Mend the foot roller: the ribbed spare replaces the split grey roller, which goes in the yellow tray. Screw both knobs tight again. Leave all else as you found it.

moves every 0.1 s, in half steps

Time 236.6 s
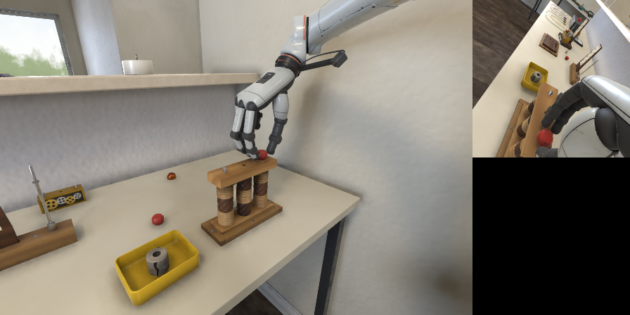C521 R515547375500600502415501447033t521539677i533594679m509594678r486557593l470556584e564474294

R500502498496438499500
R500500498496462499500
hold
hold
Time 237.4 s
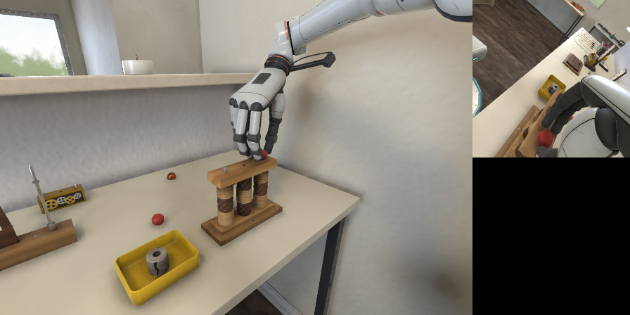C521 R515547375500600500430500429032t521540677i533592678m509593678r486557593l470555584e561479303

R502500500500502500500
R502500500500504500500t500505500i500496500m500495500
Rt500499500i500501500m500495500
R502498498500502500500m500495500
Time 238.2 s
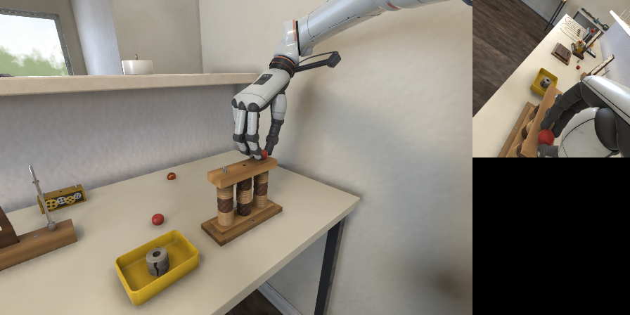C521 R515548375501600499416501446021t520544676i534587678m508586677r486557590l470556582e562477299

R501496496502578502500t502513496i499494498m500494497r500500496l501501496
R501496496502586502500t503515496i499494498m500493497r500500496l501501496
R499496496502588502500t504516496i499492498m500492497r500501496
R499494496502588502500i499493498r500501496l500501497
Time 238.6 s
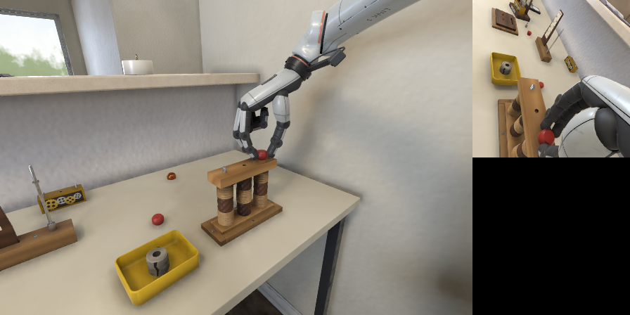C521 R515548375501600498400501507020t520545676i534586678m509586677r486558585l470557577e567471281

R499496496504580501500r500501496l500501497
R499496496504570501500t504517495m500493497r499501496l500501497
R498496496504566501500
R498496496502560502500r499502498l500501498
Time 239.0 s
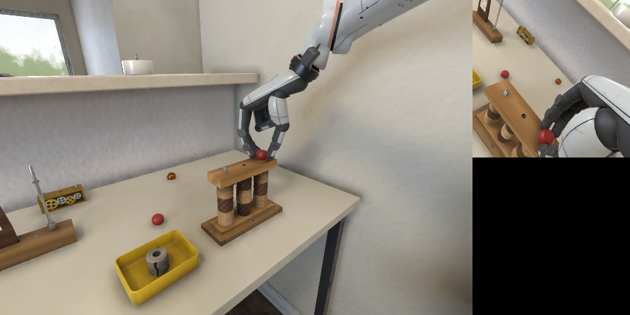C521 R515548375501600498415501553020t520545676i534586678m509586677r486559581l470558574e571469264

R498496496502552502500
R498496496502550500500
R498496496502550500500r500502498l500501499
R498496496502548500500
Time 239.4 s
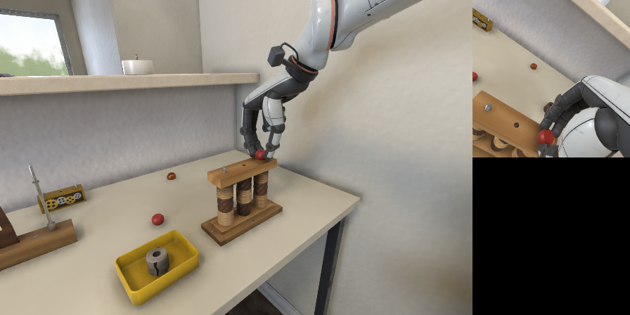C521 R515548375500600498445501584020t520546676i534587678m509586677r486561580l469560572e574469256

R498496498502548500500
R496496499502548500500
R496496499502548498500
R498496498500550498500t505516495i498492497
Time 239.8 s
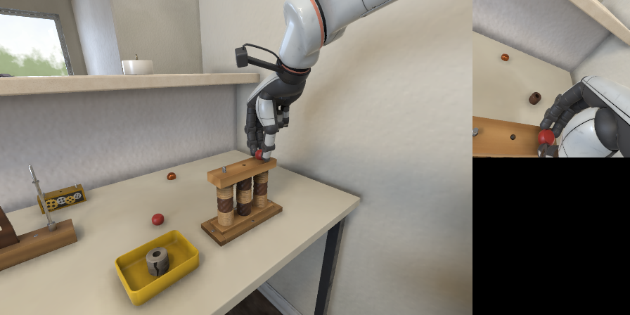C521 R515548375500600499479501598020t520546676i534587678m509586677r486561579l469560572e576470254

R498498498500554500500
R498498500502558500500
R496496501502560498500
R496496501500574498500
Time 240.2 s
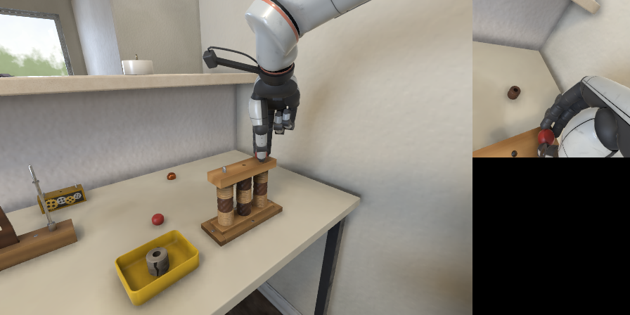C521 R515548375499600500524500597020t521546676i534587678m509586677r486561579l468560572e575469258

R498498502498590498500
R498498502498596498500
R498498502498598498500
R500498502498598498500
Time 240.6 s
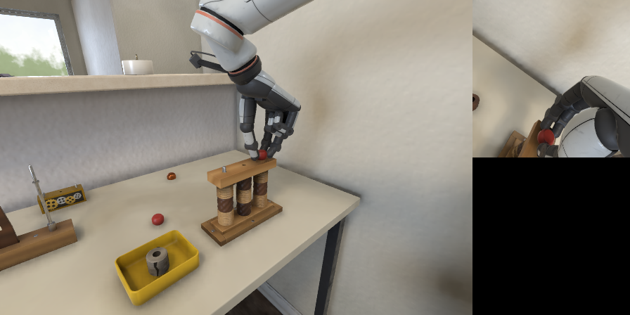C521 R515548375499600500577501564020t521545676i534587677m509586677r486561579l468560572e562470273

R500498502498598498500
R500498502498598498500
R502498500498596498500
R502500500498586500500
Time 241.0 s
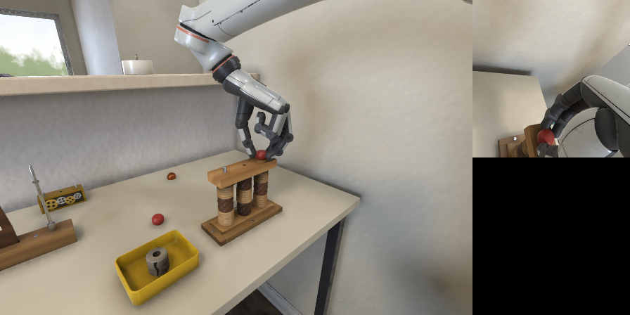C521 R515548375500600501599500487020t522545676i534587677m509586677r486561579l468560572e548477291

R502500500496570501500
R502498500496546501500t503516496i498491497m500494498
R500500500498522500500
hold
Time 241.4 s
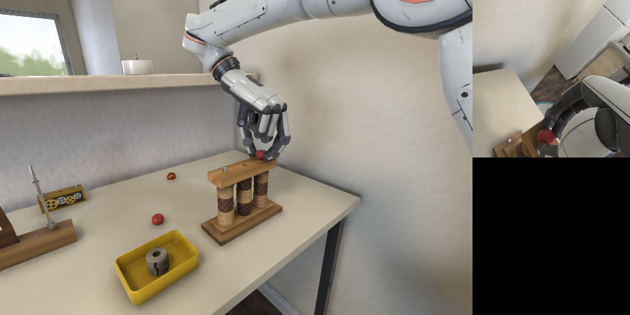C521 R515548375500600500592500460020t522546676i534587677m509586677r486561579l468560572e544482300

R502498498
hold
Rt501509498i499495499m500497499
R502496498500498500500t500501500i500499500m500499500
R502496498500488500500t500499500i500501500m500501500
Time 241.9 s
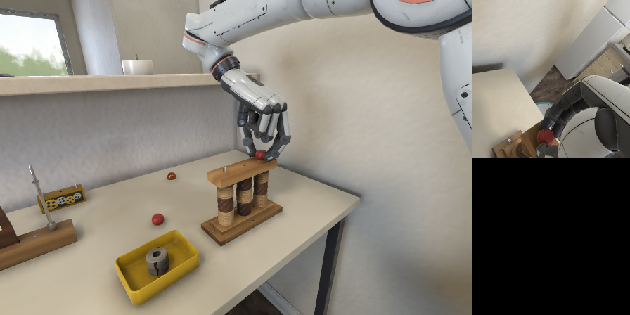C521 R515548375500600500592500461022t522544677i534588678m509586678r486561579l468560572e544482300

R502496498500468500500t500499500i500501500m500502500
R501496496500444500500t500498500i500502500m500503500
R501496496502424500500i500503500m500503500
R504496498502412500500t500497499i500503499m500503499
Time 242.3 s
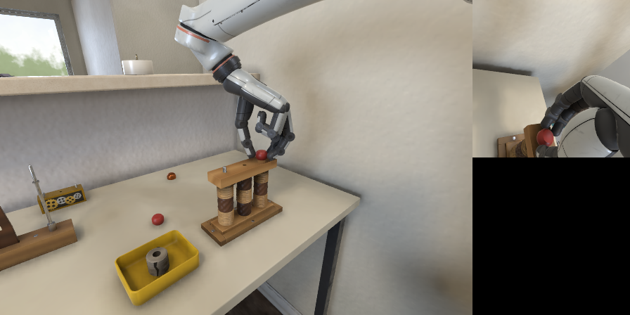C521 R515548375500600499600500507027t522542677i534591678m509590678r486561579l468560572e548477291

R502496498502404500500m500503500r500499502l500499502
R502496500502398502500t500498500i500501500m500503500l501496504
R504496498502398502500i500501501m500502501r500497508l502495506
R504496498504400501500r500498505l501499505
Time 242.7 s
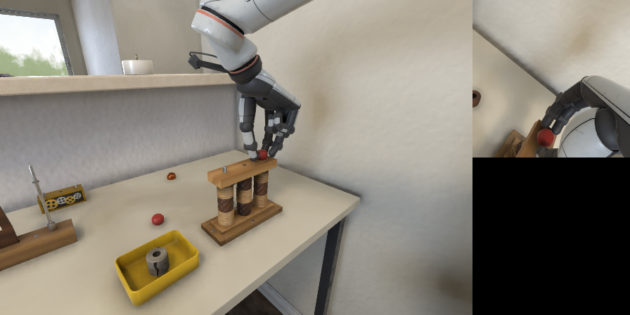C521 R515548375501600498567501574032t522540676i534593678m509593678r486559585l469555577e562470273

R502496500504402501500r500498509l501500504
R502494500502404502500r500499507l501500502
R504496499502416504500r500499506l500500502
R504496499504434503500r500500503l500500502
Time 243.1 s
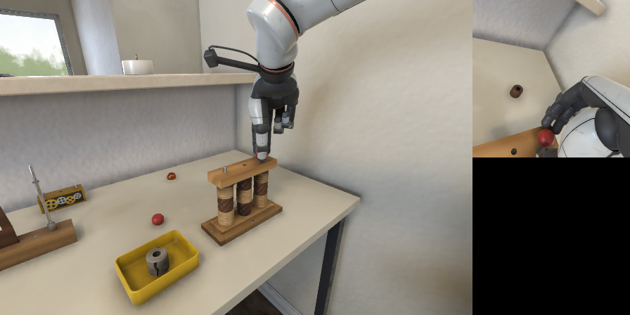C521 R515548375501600498512502599032t522540677i534593678m509593678r486557592l470556580e574469259

R502496500504444503500l500500502
R502498500502448502500l501500502
R504498501500450502500l501500503
R504498501500450502500
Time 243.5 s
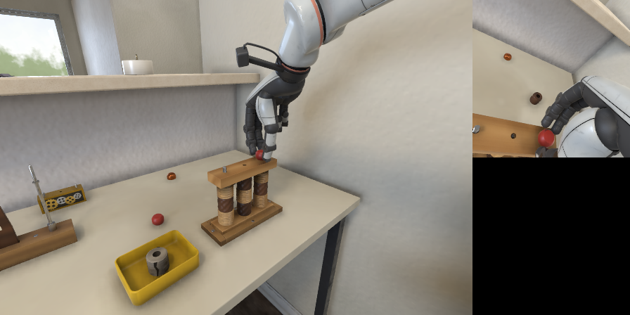C521 R515548375501600499467501594032t522540677i534593678m509593678r486557594l470556584e576470254

R502498502502452502500
R502498500500452502500
R502498502500450502500
R500498502500450502500
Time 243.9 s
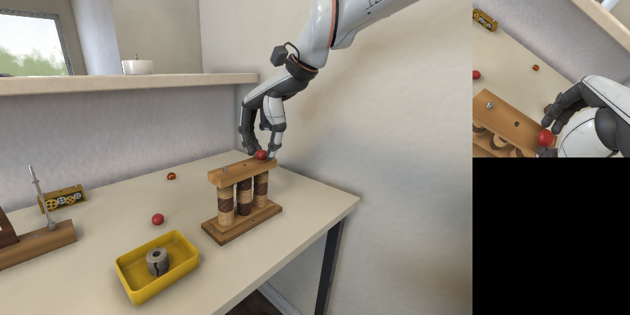C521 R515547375501600500438501579032t522540677i534593678m509593678r486557594l470556584e574469256

R500500502500448502500
R500500500498446502500
R502498500498444502500
R502500502498438500500
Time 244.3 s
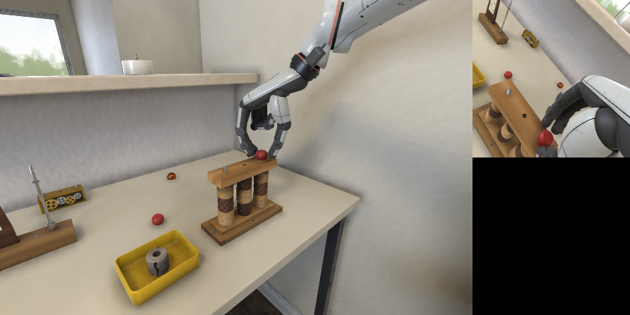C521 R515547375501600501409500542032t522540677i534593678m509593678r486557594l470556584e571469264

R500500502498430500500
R500500500498424500500
R500500500498418500500
R500502500496414501500
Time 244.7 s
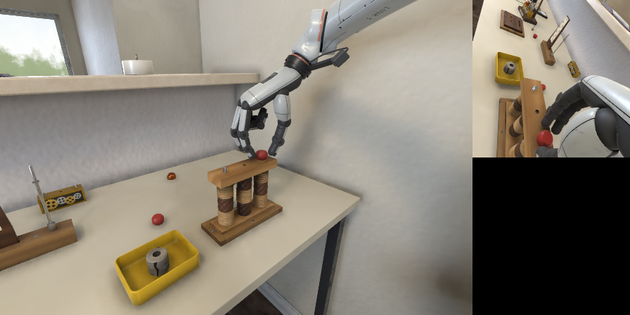C521 R515547375500600502401500484032t522540677i534593678m509593678r486557594l470556584e567471282

R500502500496424499500
R502500498496440499500
R501498496496466499500
hold
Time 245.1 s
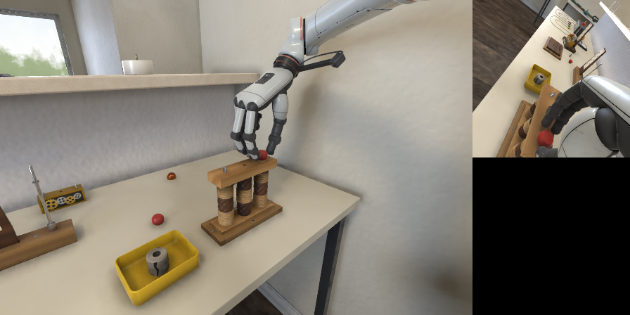C521 R515547375500600501414500449032t522540677i534593678m509593678r486557594l470556584e564475295

hold
hold
Rt500505500i500495500m500495500
R502500500500502500500
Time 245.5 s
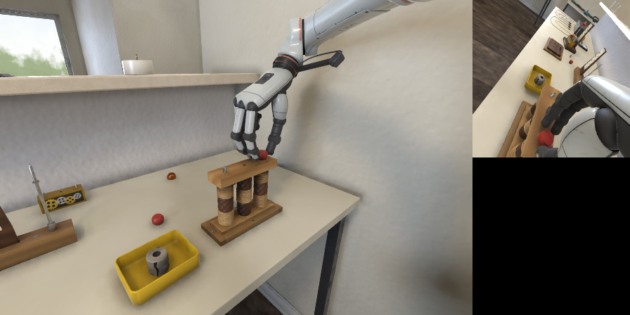C521 R515547375500600500414500449028t522542677i534591678m509591678r486557594l470556584e564476296

R502500500500504500500i500494500m500495500
R500500498t500499500i500494500m500495500
R499500496500502500500i500494500m500495500
R500500498500508500500t500505499i499498499m500498499
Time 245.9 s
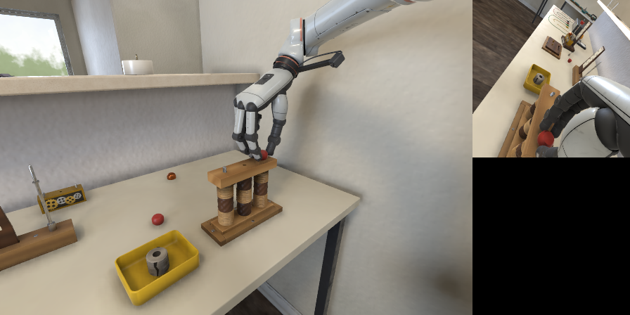C521 R515548375500600500412500452023t521541677i534585679m509586678r486557594l470556584e564475296

R502500498500540500500t501517496i498496498m500496497r500500497l500500497
R504498498500572500500t502527492i498492496m500492495r500500496l501500496
R501496496502586502500t503527491i498489496m499489495r500500496l501501496
R499496496502588502500i498488496m499488495r500500496l501501496
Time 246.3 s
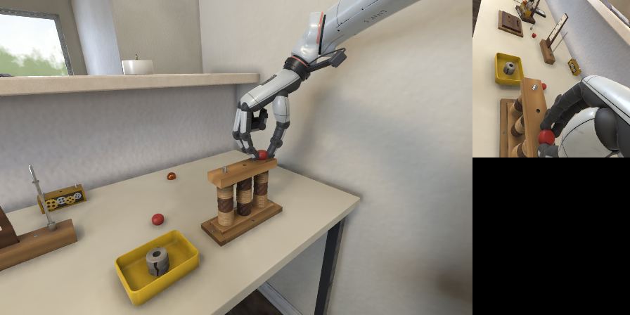C521 R515548375501600499400501494020t521545676i534586678m509587677r486557590l470556581e567471283

R499494496502582502500r500500496
R499494496504576501500t504525492i498488496r500501496l500501497
R499494496504568501500r500501496l500501497
R498494496504560501500
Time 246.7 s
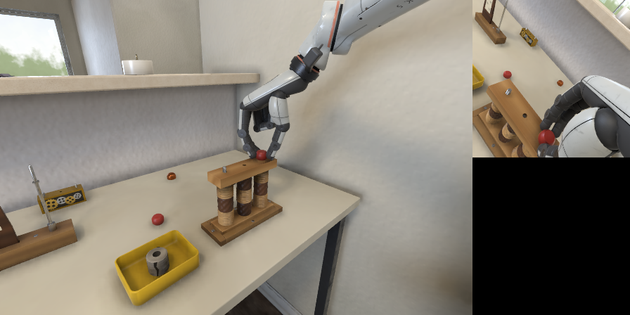C521 R515548375500600498416501555019t521545676i534586678m508586677r486558584l470558576e571469265

R498496498502554500500r499501496l500501497
R498496498502552500500
R500496498502552500500
R500496498502548500500r500502498l500501498
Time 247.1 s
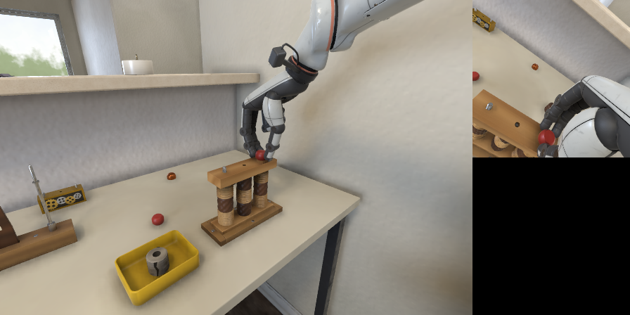C521 R515548375500600498444501583019t521545676i534586678m508586677r486559581l469559574e573469256

R498496498502546500500
R500496498502546500500
R500496500502540500500
R500496500502536498500
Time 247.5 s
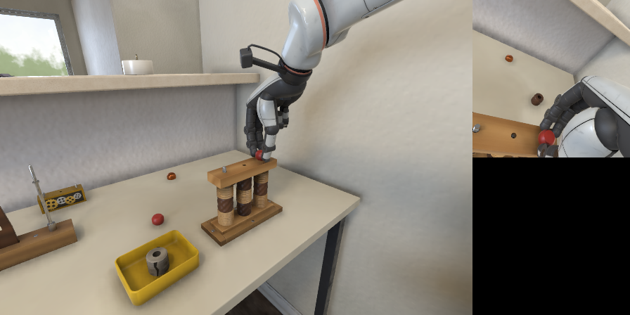C521 R515548375499600499473501596019t521545676i534586678m508586677r486560580l469560572e576470254

R500496500502536498500
R500496500500536500500
R500496500500536500500
R500496500500536498500
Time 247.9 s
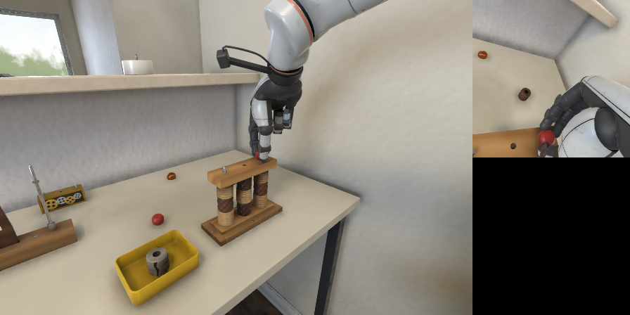C521 R515548375499600499501501600019t521545676i534586678m508586677r486560580l469560572e576470255

R500496500500536498500
R500496500500536498500
R500496500502534500500
R500496500500534500500
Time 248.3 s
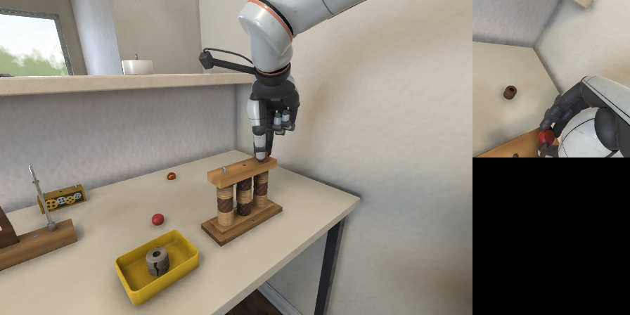C521 R515548375499600500527500596019t521545676i534586678m508586677r486560580l469560572e574469259

R500496500500536498500
R500496500500536498500
R500496500500536500500
R500496500498536500500
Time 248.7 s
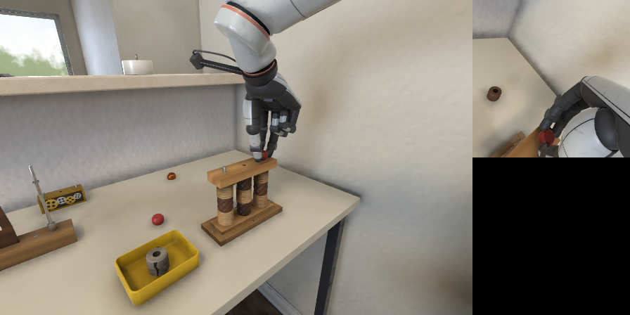C521 R515548375499600501552500585019t520545676i534586678m508586677r486560580l469560572e570469265

R500496500498536498500t506525492i497487496r499501499
R500498500500536498500
R502498500500536500500
R502498500498536500500
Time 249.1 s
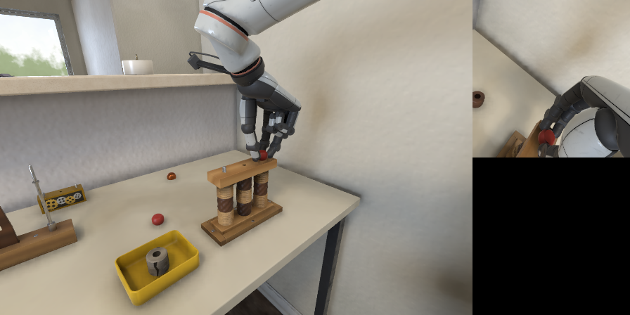C521 R515548375499600501573500568019t520546676i534586678m508586677r485561579l469560572e564470271

R502498500498536500500
R502498500498530500500
R502498500500522498500
R502498500500516498500
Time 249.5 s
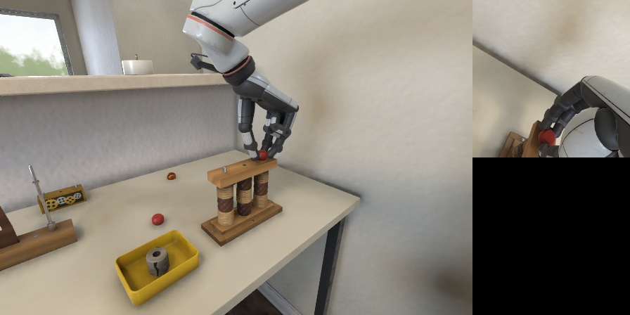C521 R515548375500600501585500552019t519546676i534585678m508586677r485561579l469560572e559471277

R502498498500494502500
Rt509525492
hold
hold
hold
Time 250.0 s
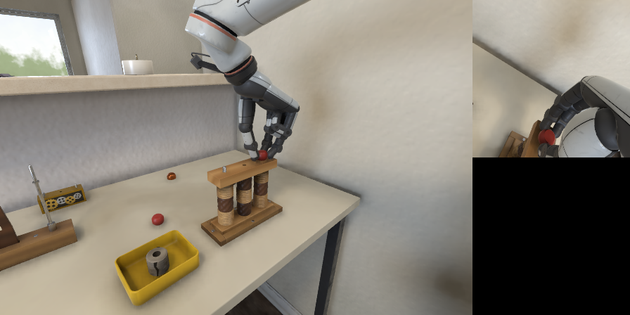C521 R515548375499600501583501556019t520546676i534586678m508586677r485561579l469560572e560471276

R502498500500520500500
R502498500500534500500
R500498500500526500500
hold
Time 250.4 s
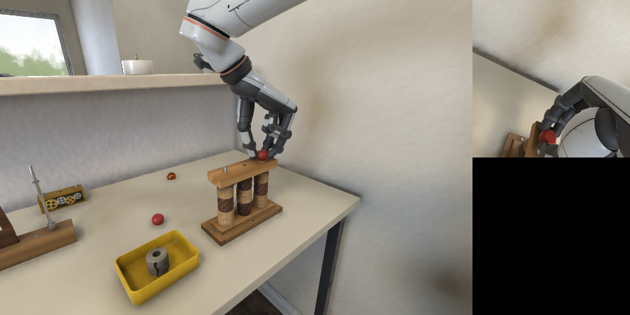C521 R515548375499600501590500543018t522546676i534584678m508587677r485561579l469560572e556472280

hold
hold
R502498498498522500500
R502498498498542500500
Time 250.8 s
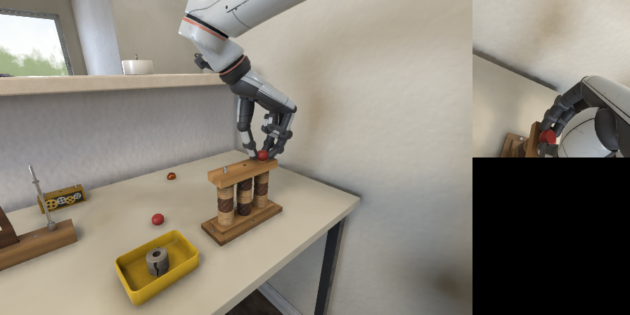C521 R515548375499600501593501536018t521547676i534584678m508588678r485561579l469560572e555472282

R500498500500532500500
hold
hold
R501496496t506518495i498491497m500489496
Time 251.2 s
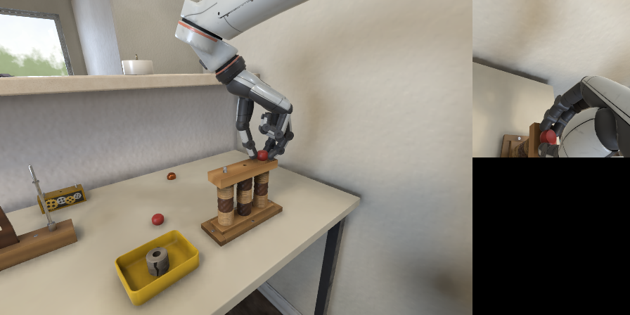C521 R515548375499600501597500523018t520547676i534584678m508589678r485561579l469560572e552474285

Rt502506499i499497499m500496499
R502496498t500499500i500501500m500501500
R502494498t500499500i500501500
R502484498500496500500t500498500i500501500m500501500
R500468498500490500500t500498500i500501500m500502500
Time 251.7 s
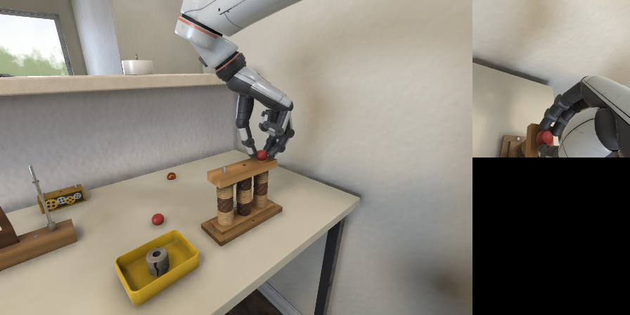C521 R515547375499600501597500524023t519544676i535587678m508590678r485561579l469560572e553473285

R496452497500480500500t501495500i499506500m500505500r500499502l500499502
R485446494500470500500t501490500i499512500m500509500
R454460488500456500500r500497508l501497507
R423486482500446500500t501494500r500498506l502496506
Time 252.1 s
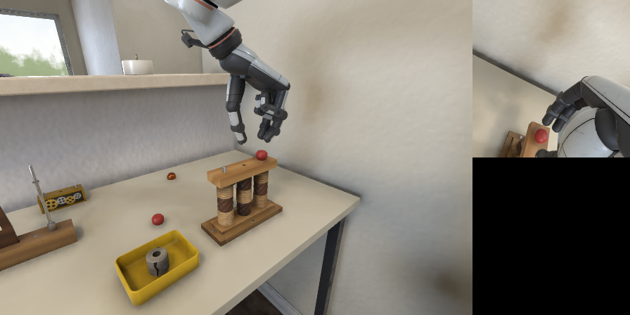C521 R507537373500600500586500550042t520535676i534598678m508599678r485558585l469557577e555472280

R408510478502438500500l501498507
R406524478502432502500m501500499r500500503l501499506
R406532478500428502500r500500503l500501504
R408534478500426502500r500500503l501500503
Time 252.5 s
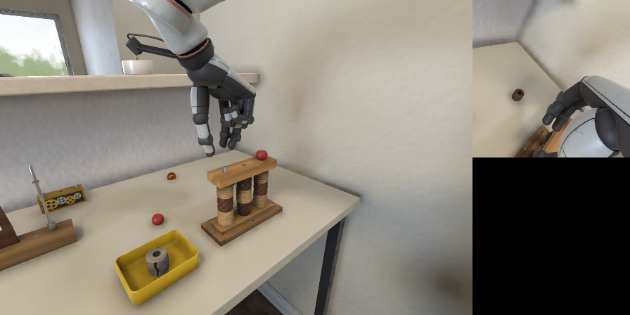C521 R487542369502600499550500587044t521534676i534599678m509599678r485558590l469556584e556471276

R410534477501424504500r500500503
R410534477501424504500r500500503
R411538479502426504500
R415548479501428506500r500499502
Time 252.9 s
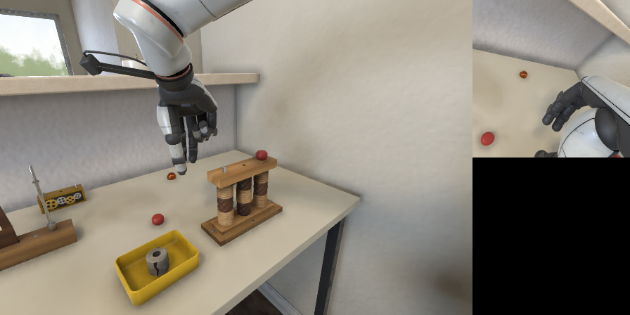C521 R467551364503600500495501600044t521534676i534599678m509599678r486558593l470555585e557471274

R423560480501430506500
R435568484501434506500
R452576488501444506500
R469580494501452506500
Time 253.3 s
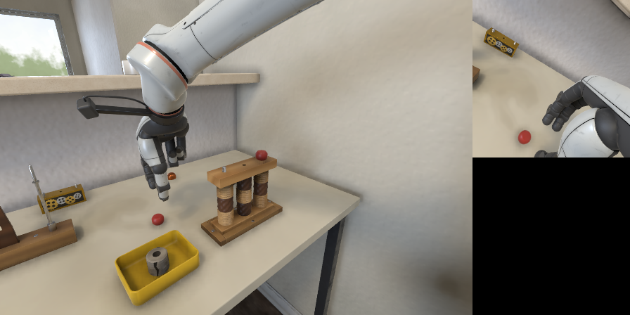C521 R455564361502600500454501589044t521534676i534599678m509599678r486557594l470555585e554471276

R483570496501464504500
R496552499501478504500
R502526500499490504500
hold
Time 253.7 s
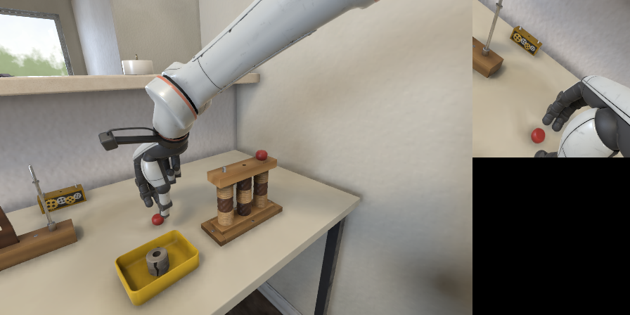C521 R452576361501600500438501578044t521534676i534599678m509599678r486557594l470555585e552472279

hold
R502500500500500502500
hold
hold
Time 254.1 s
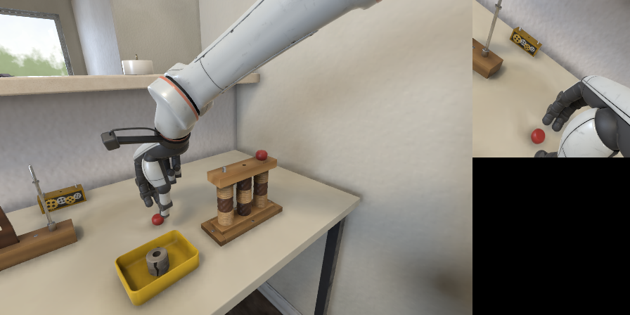C521 R452576361500600500438500578044t521534676i534599678m509599678r486557594l470555585e552472279

R489518511
R481538523
R486550518
R497546506
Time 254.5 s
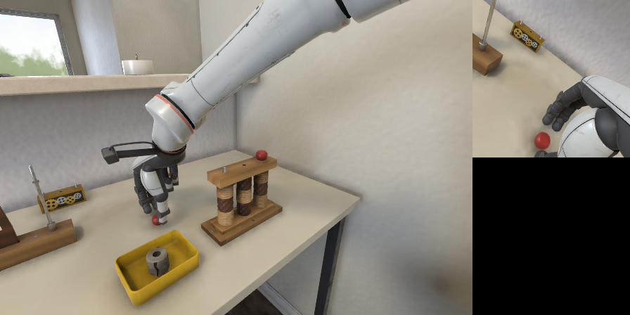C521 R449584364501600500438501578044t521534676i534599678m509599678r486557594l470555585e547475283

R502528502
R502508500
hold
hold
hold
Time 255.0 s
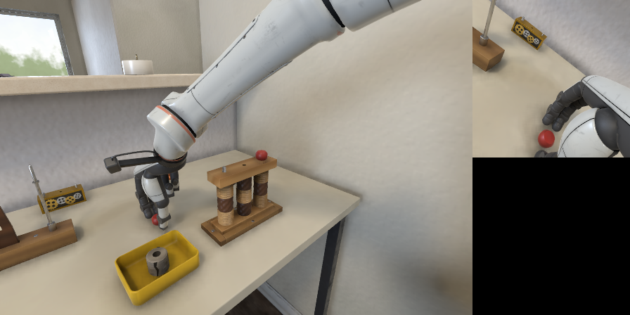C521 R449587364500600500438500578044t521534676i534599678m509599678r486557594l470555585e546475284

hold
R502496502
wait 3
Rt500504500i500495500m500496500
hold
